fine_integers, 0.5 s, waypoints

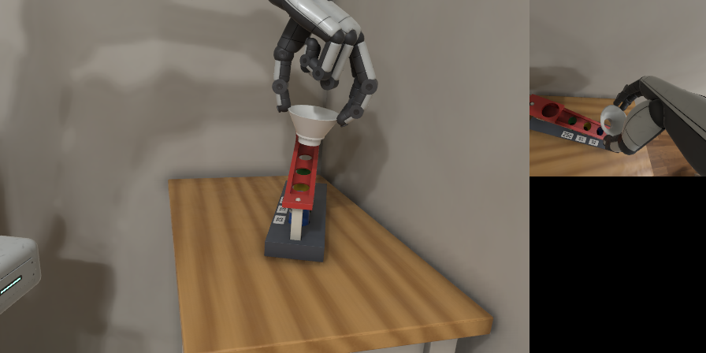R 588 312 223, -8 9 -99, 98 -18 -10, 77, tips 21 18 176, 34 116 178, 9 116 178, -14 60 79, -31 60 72. Camera 597 -385 313, -11 95 -29, 99 13 4
58788,31161,22256,-23196,-19296,86,7703,2135,1779,17636,3401,11599,17776,909,11627,17789,-1412,6010,7939,-3126,5960,7228

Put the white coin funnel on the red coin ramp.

58623,42961,23377,-22466,-18630,96,6228,2163,2699,17572,3368,11241,17724,901,11181,17717,-1446,5964,7979,-3014,5865,7266
